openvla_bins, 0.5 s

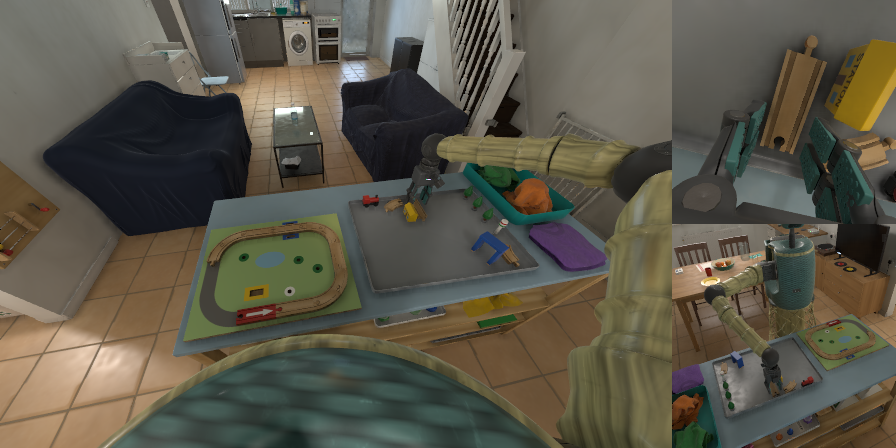R 339 -106 935, 0 68 73, -99 12 -11, 49. Base. Camera 661, 0 -68 -74

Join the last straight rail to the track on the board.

128 137 138 128 128 128 111 128 128 128
